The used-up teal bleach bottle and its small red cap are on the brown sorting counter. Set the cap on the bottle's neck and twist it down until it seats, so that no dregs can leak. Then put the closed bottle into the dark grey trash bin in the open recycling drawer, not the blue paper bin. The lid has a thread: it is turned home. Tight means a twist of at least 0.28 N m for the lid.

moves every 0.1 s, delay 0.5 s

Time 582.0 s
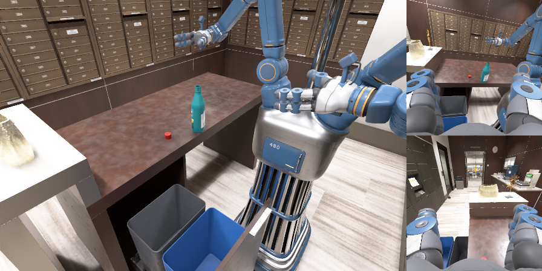C534 R482551509435507424424505565115t500428616i515570617m485570617e561496512 L557551373434507575572480566115t500572616i515429617m485429617e641516385

hold
R498505500503500501500t500505500i500494500m500494500 L497504506
R494514499508499502500t500511500i500488500m500488500 L493511515499501500500
R490524497513498503500t500511500i500489500m500489500 L488518526498502501500
R487532496517497504500t500510499i500490499m500490499 L483525535498503501500
R484538495520495505500t500510499i500490499m500490499 L480531541498504500500
R483541495523494505500t500511500i500489500m500489500 L479534545497504501500
R483542495524493504500t500511500i500488500m500488500 L478535547497504501500
R484541494524492504500t500512500i500488500m500488500 L478535547497504501500
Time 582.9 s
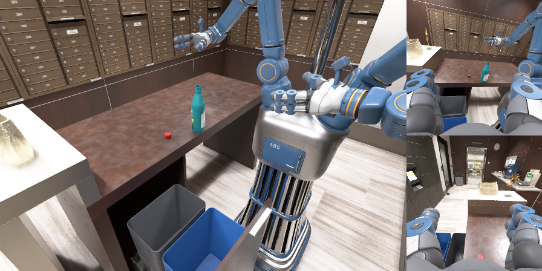C534 R481554508436510424424501565109t500433617i515564618m485564618e560497513 L556553376434507575573480566115t500572616i515429617m485429617e641516385

R484540494523491504500t500511500i500490500m500490500 L478535547497504501500
R485540494523490503500t500504500i500497500m500497500 L478535547497504501500
R486539495523490502500t500501500i500498500m500498500 L478535547497504501500
R486538495522489501500t500503500i500498500m500498500 L478535547497503501500
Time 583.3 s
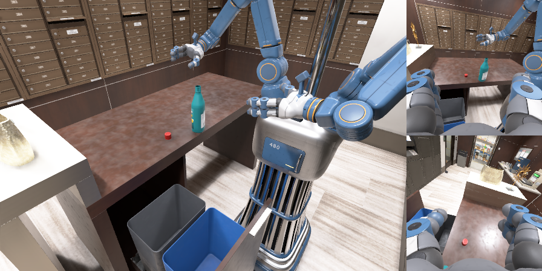C534 R473572506441532426420474553081t500447616i515551618m485551618e553500517 L546568397439509578577485562115t500572616i515429617m485429617e635517385

R487537494522488500500t500509498i500493499m500493499 L478534547498503501500
R488537494522487499500t500503500i500498500m500498500 L478535547498504501500e460526501
R489535494521487498500t500505499i500495499m500495499 L478535547498504502500e458529505
R490533494521487497500t500498500i500501500m500501500 L478535546498504502500
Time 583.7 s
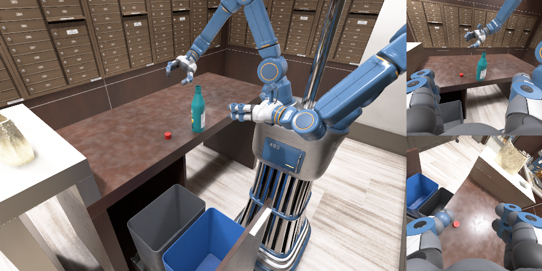C534 R466591504449555434415455528062t500457616i515541618m485541618e544504521 L536584418444511582581489557115t500572616i515429617m485429617e624523382

R492532494521487496500 L478535546498504501500
R493530494521487495500 L477535547498504501500
R493531494520487493500 L477535547498503502500
R493533494520486493500 L477535546499503502500
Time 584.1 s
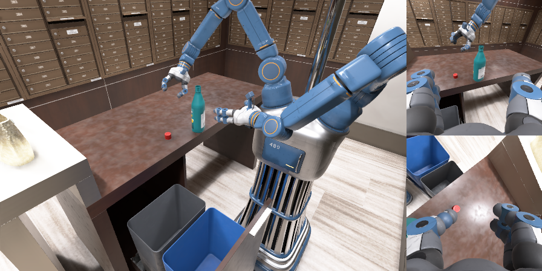C534 R461606501460573445413451499053t500462615i515538617m485538617e535510522 L528598437448512585584492553115t500572616i515429617m485429617e607534381

R494537494520486492500 L478536545499503502500
R494541495519486491500 L478536545499503502500
R495541496515488492500 L479534542499502501500
R497539497511491494500 L482530536499502501500
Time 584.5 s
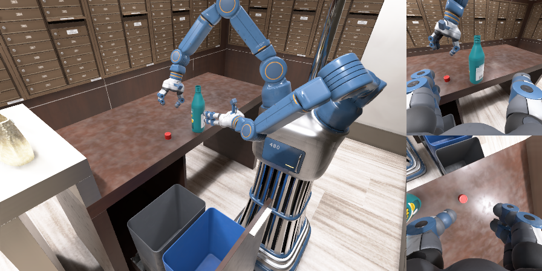C534 R456620499475590464414462467055t500461615i515538617m485538617e524516518 L518614458454514588588495547115t500572616i515429617m485429617e589549386

R499531498507494496500 L486524528
R500523499 L490518520
R501515500501499500500 L494511512
R500507500 L497506507
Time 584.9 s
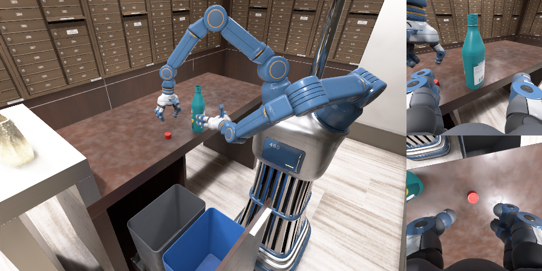C534 R452639495494599491422490439055t500460615i515538617m485538617e511527504 L508632482459514590591499542115t500572616i515429617m485429617e575567398

R500502500500500500500 L498502503
hold
R501500500
hold
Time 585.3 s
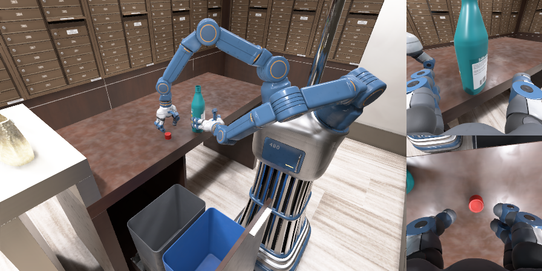C534 R452652495500600500426500433055t500460615i515538617m485538617e503539497 L502642493460514591592500540115t500572616i515429617m485429617e568580410

hold
R500506500t500505500i500495500m500495500 L499500503e497499506
R500516500 L496500509
R499522501 L492502516
R498523501t500500501i500499500m500499500 L489503521i500501500m500501500
R499519501t500504499i500496499m500496499 L488503525t500495500i500505500m500505500
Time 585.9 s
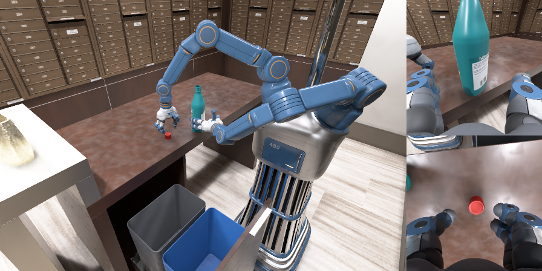C534 R452653495500600500426500432055t500460615i515538617m485538617e502540497 L502643495460514590591500541115t500572616i515429617m485429617e567582411

R500512501t500502500i500498500m500498500 L488503527i500505500m500505500
R500506500t500505500i500496500m500496500 L489503526t500495500i500505500m500504500
R501502500i500496501m500496501 L490503522t500496500i500504500m500504500
Rt500504500i500496500m500496500 L492503517t500496500i500504500m500504500
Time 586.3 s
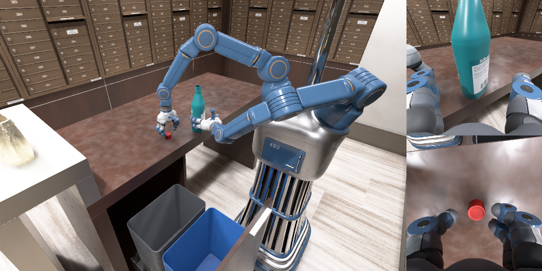C534 R451659495500600500426500432048t500464615i515535617m485535617e500545496 L500644498460514591591500541115t500572616i515429617m485429617e566582415

Rt500504500i500495500m500495500 L495502512t500496500i500504500m500504500
Rt500504500i500495500m500495500 L497500507t500496500i500504500m500504500
Rt500504500i500495500m500495500 Lt500496500i500504500m500504500
Rt500504500i500495500m500495500 L500500500t500496500i500504500m500504500
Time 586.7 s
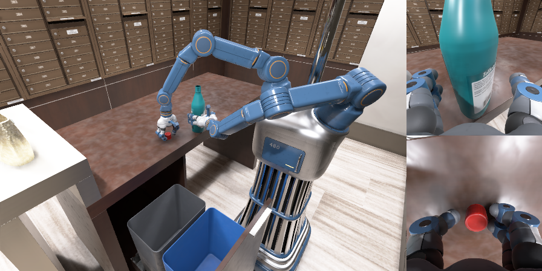C534 R451665495500600500426500432043t500467615i515532617m485532617e498550496 L495645510460514591591500540110t500567616i515435618m485435618e563587426

Rt500504500i500495500m500495500 Lt500496500i500504500m500504500
Rt500499500i500495500m500500499 Lt500496500i500504500m500504500
Ri500495500 Lt500496500i500504500m500504500
Rt500506498i500496498m500495498 Lt500496500i500504500m500504500
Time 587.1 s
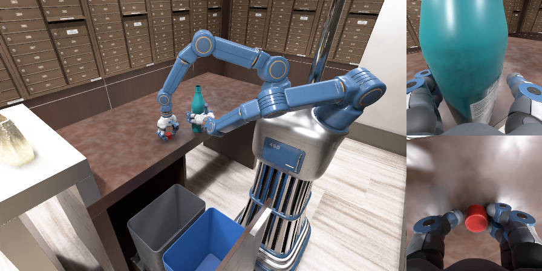C534 R451665495500600500426500432033t500471616i515527617m485527617e498550496 L492646516460514591591500541100t500562616i515440618m485439618e563589432

Rt500512495i500493496m500490497 Lt500496500i500504500m500504500
Ri500495497m500491498 Lt500496500i500504500m500504500
Ri499494497m501491497 Lt500496500i500504500m500504500
Ri499493496 Lt500496500i500504500m500504500
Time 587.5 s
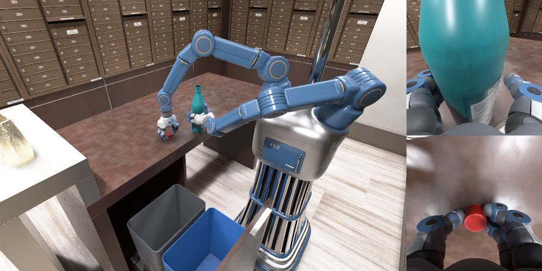C534 R451665495500600500426500432028t500474616i515523618m484525618e498550496 L492646516460514590591500541092t500558616i515444618m485443618e563589432

Rt500510496 Lt500496500i500504500m500504500
Rm502490496 Lt500496500i500504500m500504500
Lt500501500i500504500m500499500
R500496500 Lt500498500i500502500m500502500
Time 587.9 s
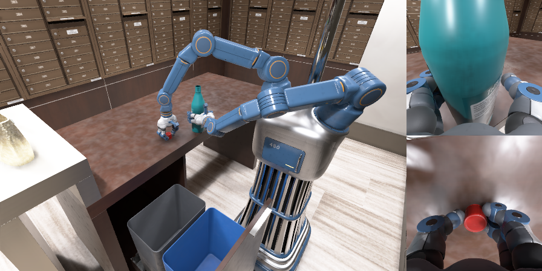C534 R451665495500600500426500432025t500475615i516521617m484524617e498550496 L492646516460514590591500541084t500554616i515448618m485447618e563589432

R500489500500499500500 Lt500491499i500506499m500507499
R500476500500495500500t500509496i499494497m502492496 Lt500484498i500511499m500512499
R500462500500489500500 Lt500483498i500512499m500513499
R500451500500482500500t500508496 Lt500482497i500514498m500515498
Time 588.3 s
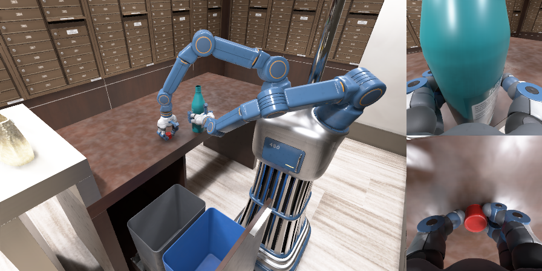C534 R451665495500600500426500432025t500475615i516522617m484523617e498550496 L492646516460514590591500541076t500550616i515452618m485451618e563589432

R500445500500477500500t500509496m502491496 Li500514498m500516498
R500442500500473499500i499493497
R500441501500471499500
R501441501500469500500
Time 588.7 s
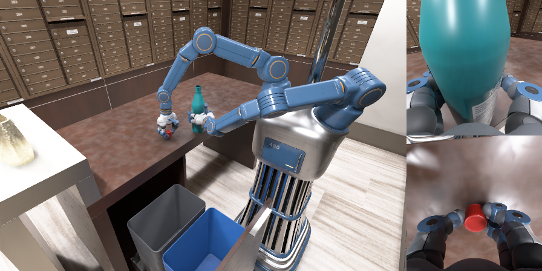C534 R451662495500600500427500431025t500475615i516522617m484523617e500545497 L492646516460514590591500541073t500549616i515453617m485452617e563589432

R502441501500467500500
R504442502500466499500
R508445504500466499500
R514451508500465500500
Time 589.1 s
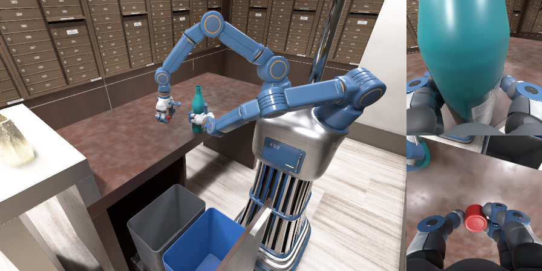C534 R451640495500600500451500413025t500475615i516522617m484524617e508530501 L492646516460514591591500541070t500547616i515455617m485453617e563589432

R521458511499465500500i498494498m503491496
R530467515500465499500
R540479520500466499500
R547490524500468500500
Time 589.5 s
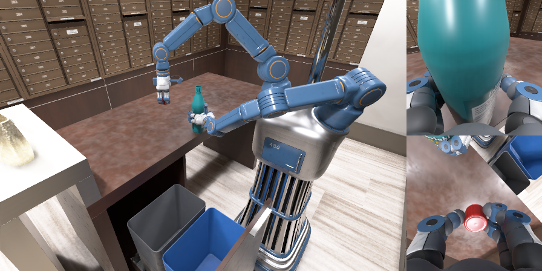C534 R452610495500600500505500400025t500475615i516522617m484523617e519518506 L492646516460514590591500541070t500547616i515455617m485453617e563589432

R551498526500470500500
R547507523500474500500
R535514517500481499500
R520516511500489499500
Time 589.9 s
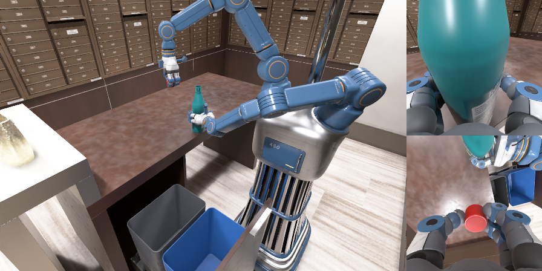C534 R459592499500600500550500413025t500475615i515522617m484524617e532508512 L492646516460514591591500541070t500547616i515455617m485453617e563589432

R508515504500495500500
R502510501
hold
hold
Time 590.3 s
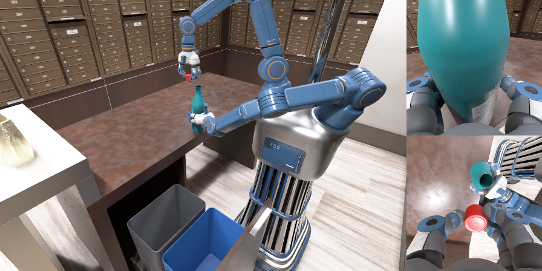C534 R483590510499600500586500450025t500475615i515522617m484524617e551500516 L492646516460514591591500541070t500547616i515455617m485453617e563589432

hold
hold
hold
R501500501
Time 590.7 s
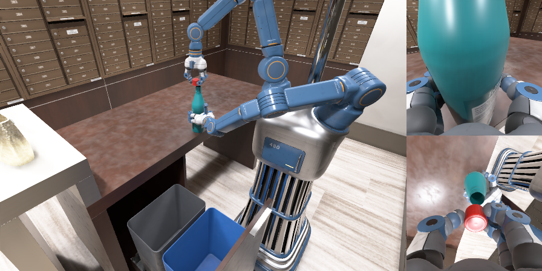C534 R488596513500600500591500459025t500475615i515522617m484524617e553499516 L492646516460514590591500541070t500547616i515455617m485453617e563589432

R502501503500500499500
R502501504m504490495
R502501504
R503501504500500499500
R503501504
R502501504
R502501504
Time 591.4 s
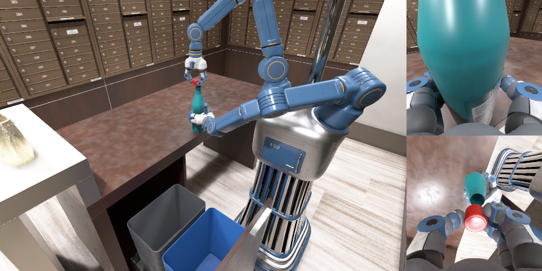C534 R489596513501600500591500459025t500475615i515522617m484524617e553499516 L492646516460514590591500541070t500547616i515455617m485453617e563589432

R502501504500500499500
R502501504
R502502503
R502504501
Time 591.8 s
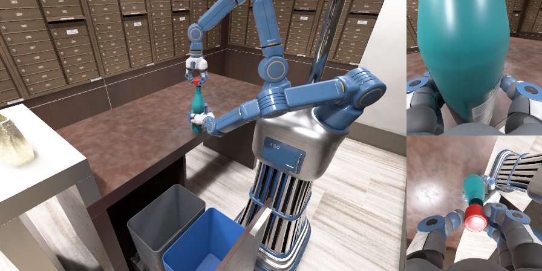C534 R490597515502600500591498459025t500475615i515522617m484523617e553500517 L492646516460514590591500541070t500547616i515455617m485453617e563589432

R501504501
R500505501
R500505500
R500505500
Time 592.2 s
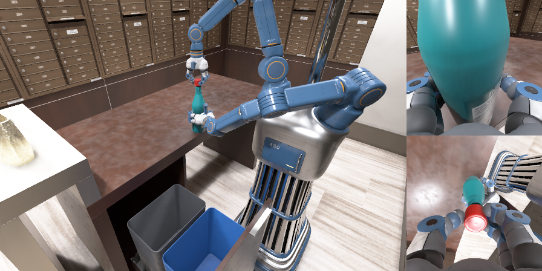C534 R491598516503600500591498459025t500475615i515522617m484523617e553500517 L492646516460514590591500541070t500547616i515455617m485453617e563589432

R500505500
R501505500
R501505500
R500505500
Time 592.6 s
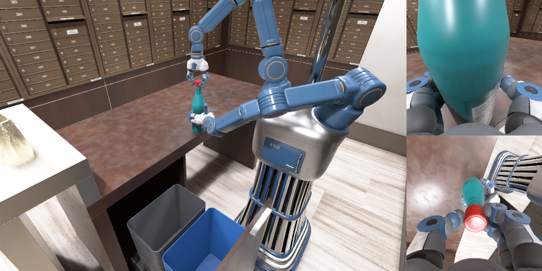C534 R491599517503600500591498459025t500475615i515522617m484523617e552500517 L492646516460514590591500541070t500547616i515455617m485453617e563589432

R500505501
R500506501
R500504500
hold
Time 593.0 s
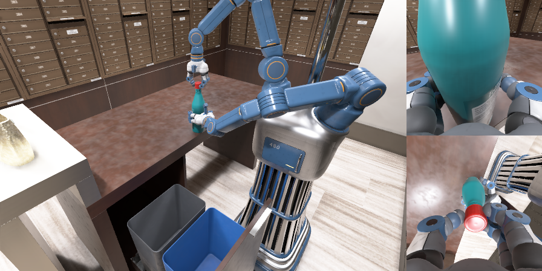C534 R491602517503600500591497459025t500475615i515522617m484523617e551500517 L492646516460514590591500541070t500547616i515455617m485453617e563589432

hold
R500500500500501500500t500510496i498492497m504488495
R500500500500508500500t500514493i498488494m504485492
R501500500500518500500t500515493m504484492
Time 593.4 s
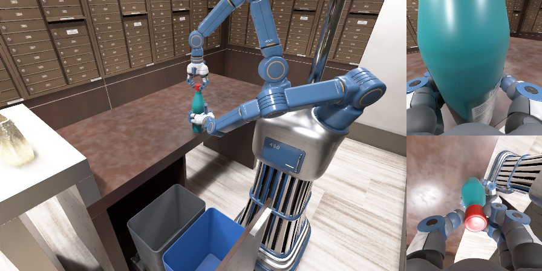C534 R491605517503600500591497459025t500475615i515522617m484523617e549501517 L492646516460514590591500541070t500547616i515455617m485453617e563589432

R501500501500531500500t500515492
R502499501500542500500
R502499500500547500500
R502500500500548501500
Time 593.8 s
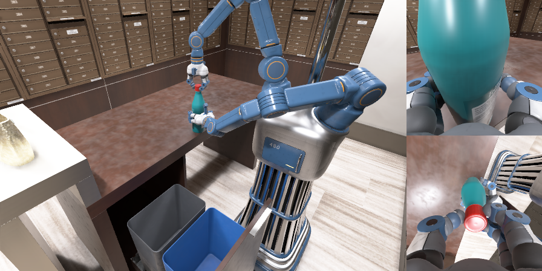C534 R491605517503600500590497457025t500475615i515522617m484523617e549501517 L492646516460514590591500541070t500547616i515455617m485453617e563589432

R501501499500548501500
R501500499500548500500
R501500499500548500500
R501500499500548500500
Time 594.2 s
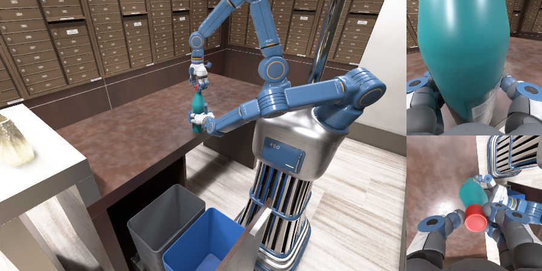C534 R492605517502600499557498418024t500476615i516521617m484523617e549501517 L492646516460514591591500541070t500547616i515455617m485453617e563589432

R501501499500548500500
R501501499500548501500
R501501499500548501500
R500501499500548500500t500514493i496488494m504484491
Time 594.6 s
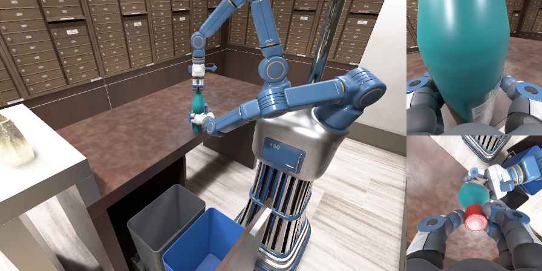C534 R492605517500600498487498401024t500476615i516521617m484523617e550500517 L492646516460514591591500541070t500547616i515455617m485453617e563589432

R499501499500548500500
R499501499500548500500
R500501499500548501500
R499501499500548501500
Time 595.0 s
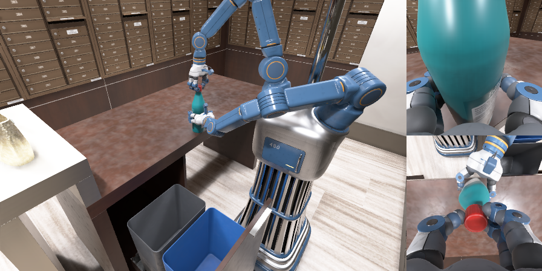C534 R492606516497600499424497436024t500476615i516521617m484523617e551500517 L492646516460514591591500541070t500547616i515455617m485453617e563589432

R499501499500548501500
R499501499500548500500
R499501499500548500500
R498501500500548501500
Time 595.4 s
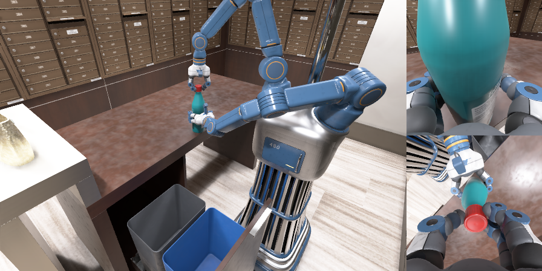C534 R492606516497600501400497504024t500476615i516521617m484523617e551500516 L492646516460514591591500541070t500547616i515455617m485453617e563589432

R498501501500548501500
R499502501500548500500
R499502501500548500500
R499501501500548501500
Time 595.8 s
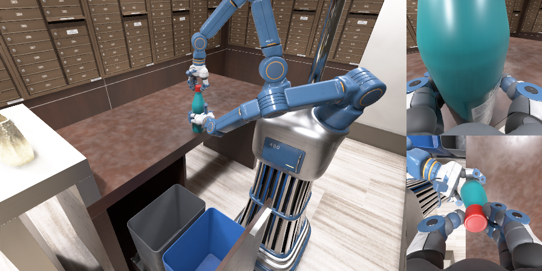C534 R492606516498600503422496563024t500476615i516521617m484523617e551500516 L492646516460514591591500541070t500547616i515455617m485453617e563589432

R499501501500545501500
R499501501500542500500i494489494m503483491
R499501501500537500500i492491495
R499501501500532500500
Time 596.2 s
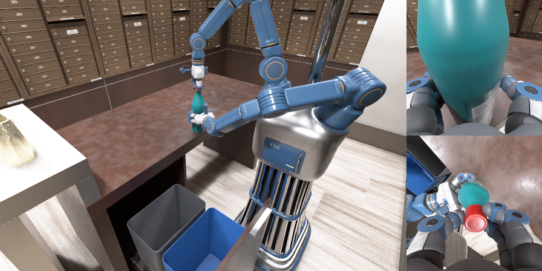C534 R491606516500600504494496600024t500476615i516521617m484523617e549501516 L492646516460514591591500541070t500547616i515455617m485453617e563589432

R500500501500526500500i489494497m497481491
R500500501501519500500
R500500501501512500500
hold
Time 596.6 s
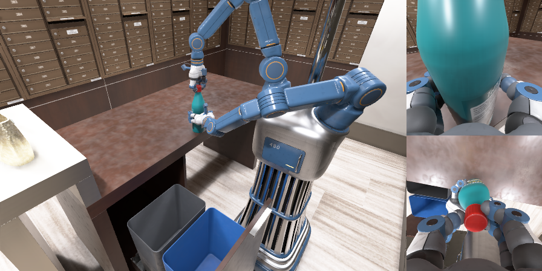C534 R491606516502600503556496583023t500476615i519518616m489525617e548501516 L492646516461514591592500540070t500546616i515455617m484453617e562589433

Ri488496497m495480490
hold
R500501500500502501500 Lt500486498i500512499m501513499
Rt501514493m494480490 L500500499t500494500i500505500m501506500
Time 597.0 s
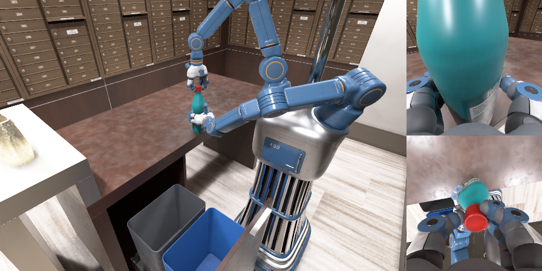C534 R491606516503600503580496560023t500476615i520517615m491525617e548501516 L492646516461514591592500539070t500546615i515455617m485453617e562589433

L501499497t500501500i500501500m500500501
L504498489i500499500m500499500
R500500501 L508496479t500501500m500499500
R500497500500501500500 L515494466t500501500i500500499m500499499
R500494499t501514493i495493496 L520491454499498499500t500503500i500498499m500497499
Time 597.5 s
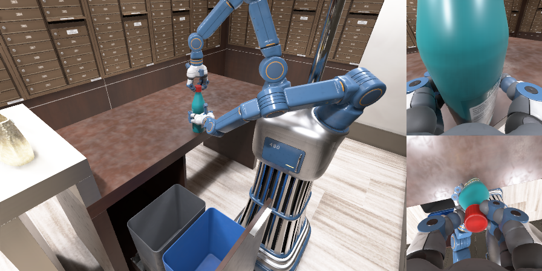C534 R491606516503600503581496559023t500476615i520517615m490526617e548501516 L492646516461514591592500539070t500546615i515454617m485453617e562589433

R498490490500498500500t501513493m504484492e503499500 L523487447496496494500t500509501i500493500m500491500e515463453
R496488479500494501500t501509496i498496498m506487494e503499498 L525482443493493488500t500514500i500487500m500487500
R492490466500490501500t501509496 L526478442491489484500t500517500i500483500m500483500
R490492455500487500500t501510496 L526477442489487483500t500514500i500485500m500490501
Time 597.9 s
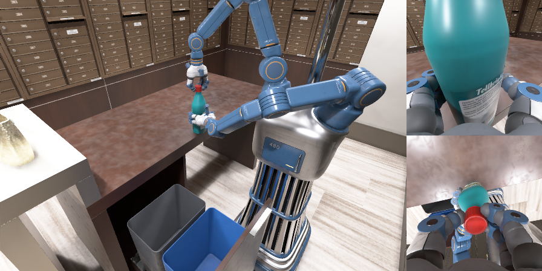C534 R491606516502600503581496558023t500476615i514519616m483524616e548501516 L494646511461514591592500540077t500550615i515450618m485450618e563587427

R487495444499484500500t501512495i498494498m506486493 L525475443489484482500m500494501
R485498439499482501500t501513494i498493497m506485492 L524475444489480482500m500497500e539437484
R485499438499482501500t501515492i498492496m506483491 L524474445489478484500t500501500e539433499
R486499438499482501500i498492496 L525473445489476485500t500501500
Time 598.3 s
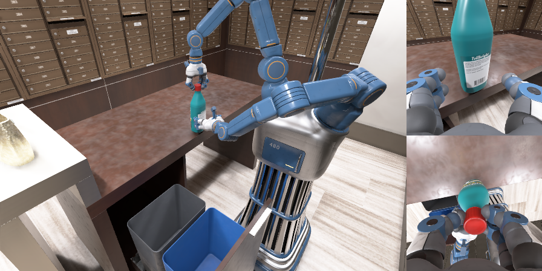C534 R489603512502600503579497561023t500476615i512520616m480523616e549501516 L504640488456523587588494546091t500557616i515444618m485443618e569572406

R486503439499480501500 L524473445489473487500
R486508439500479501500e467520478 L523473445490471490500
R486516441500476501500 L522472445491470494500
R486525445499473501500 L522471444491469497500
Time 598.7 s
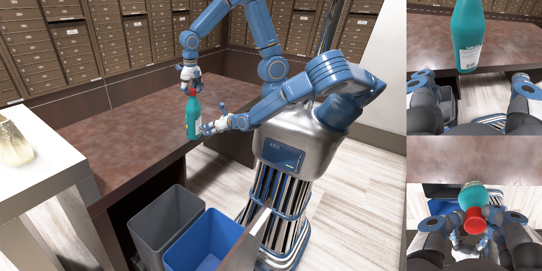C534 R483600488501600503562497578023t500476615i513520617m481523616e542503512 L514629462445549568570482569115t500571616i515429617m485430618e585545393

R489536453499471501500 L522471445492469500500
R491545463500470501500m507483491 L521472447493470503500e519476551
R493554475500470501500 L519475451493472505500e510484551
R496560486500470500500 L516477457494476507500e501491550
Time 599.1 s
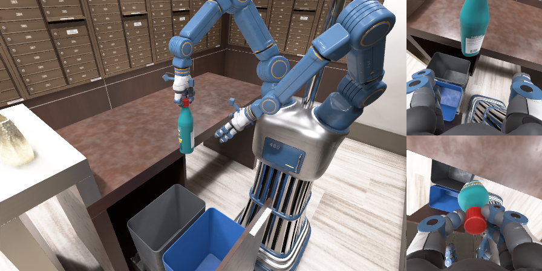C534 R476602460499600503536498593023t500476615i513520616m481523616e528510503 L525617438436569534534485593115t500572616i515429618m485430618e602517404

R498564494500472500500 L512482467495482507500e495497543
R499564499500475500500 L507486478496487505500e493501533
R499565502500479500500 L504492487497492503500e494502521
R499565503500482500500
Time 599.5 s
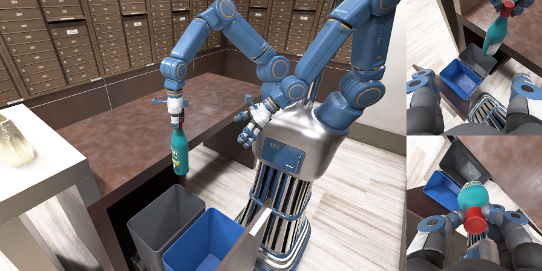C534 R471617439498600502493498600023t500476615i513520616m481523616e513524491 L535606413429571495489495599115t500572616i515429618m485430618e614502424

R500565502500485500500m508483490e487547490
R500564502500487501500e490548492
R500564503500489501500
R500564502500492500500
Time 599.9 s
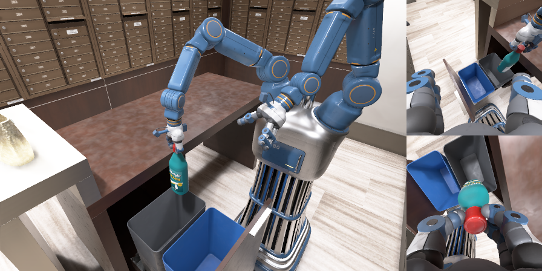C534 R470645434498600502452498588023t500476615i513520616m482523616e503541484 L540598398429563471461499592115t500572616i515429618m485430618e614500441

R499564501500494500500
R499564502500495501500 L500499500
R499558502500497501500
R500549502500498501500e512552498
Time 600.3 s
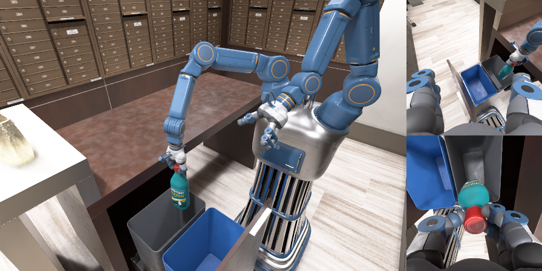C534 R469670434498600502434498575023t500476615i514520616m482523616e497563479 L541597397429562468459500591115t500572616i515429618m485430618e613500443

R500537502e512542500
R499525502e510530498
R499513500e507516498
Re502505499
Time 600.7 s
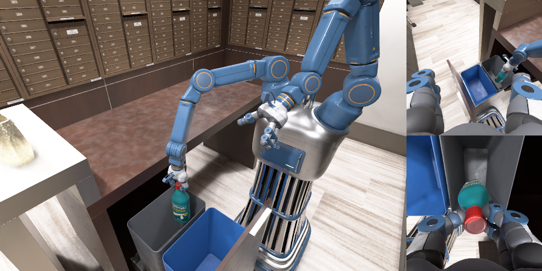C534 R469703434498600502425497566023t500476615i514519616m483523616e498588474 L540597397429562468459500591115t500572616i515429618m485430618e613500443

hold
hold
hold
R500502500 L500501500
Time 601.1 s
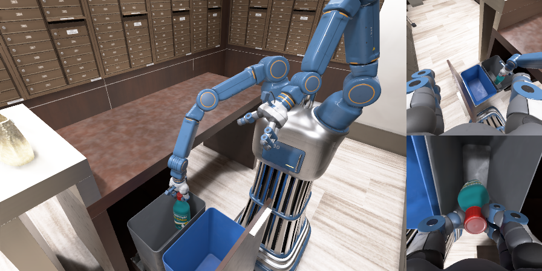C534 R469720435497600502424497565023t500476615i514519616m483523616e503607472 L540597397428562468459500591115t500572616i515429618m485430618e613500443

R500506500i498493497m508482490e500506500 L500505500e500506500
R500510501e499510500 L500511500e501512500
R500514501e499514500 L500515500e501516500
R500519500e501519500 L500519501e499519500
